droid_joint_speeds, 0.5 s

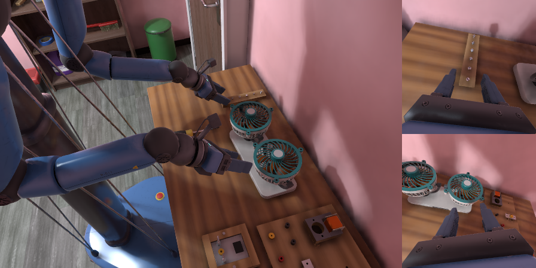R joints -6 -29 126 1 -45 151, 427 -175 184, 78 9 -62, 39 -84 37, 51. L joints -2 -20 98 -11 -33 -164, 450 228 46, 71 9 -70, 12 -99 0, 58. Torso joints 794. Base. Camera 335 -557 768, 1 64 -76, 99 -11 -8

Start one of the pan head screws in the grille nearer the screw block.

[0.00, 0.00, 0.00, 0.00, 0.00, 0.00, 0.46, 0.02, 0.09, -0.20, 0.00, 0.12, -0.01, 0.38, 0.000, 0.000, 0.000, 0.000]
